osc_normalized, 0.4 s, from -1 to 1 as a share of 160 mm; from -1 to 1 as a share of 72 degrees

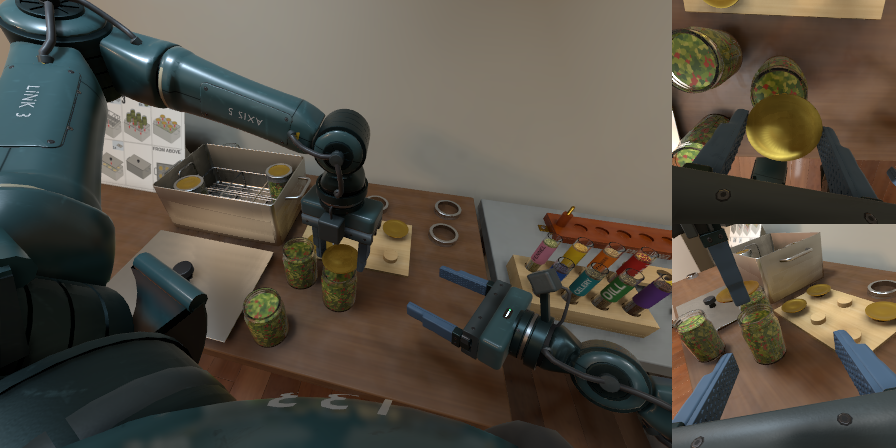R 395 58 136, 18 95 -26, 98 -19 -1, 88. L 364 210 154, 1 0 -100, 14 -99 0, 64. Base. Head 33 43. Camera 98 45 520, 61 40 -68, 55 -83 0

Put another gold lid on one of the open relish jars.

[0.000, 0.000, 0.000, 0.000, 0.000, 0.000, -0.60, 0.059, 0.056, -0.214, 0.000, 0.000, 0.000, 0.09, 0.000, 0.000, 0.000, 0.000, 0.000]
